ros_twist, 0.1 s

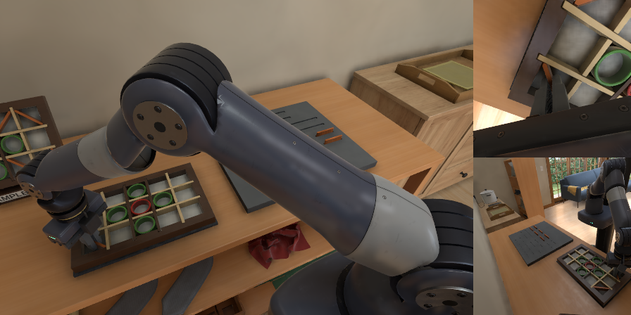R 441 465 32, 0 0 -100, 70 -71 0, 5. Base. Camera 6 302 605, 67 -30 -68, -41 -91 0

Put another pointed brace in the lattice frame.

twist: {linear: {x: 0.000, y: 0.000, z: 0.000}, angular: {x: 0.00, y: 0.00, z: 0.00}}
gripper: {position: 0.022}
cmd_vel: {linear: {x: 0.000, y: 0.000}, angular: {z: 0.00}}
